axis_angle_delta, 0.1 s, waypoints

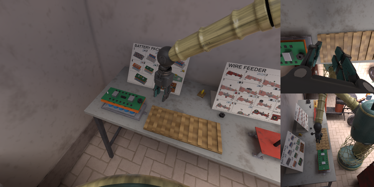R 672 16 159, 0 0 -100, -48 -88 0, 43. Base. Camera 131 17 666, 71 16 -69, 21 -98 0

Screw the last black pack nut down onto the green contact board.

position: 0.7 -5.6 -0.1; rotation: -0.01 0.01 1.00 16.0
base: 0.0 0.0 0.0
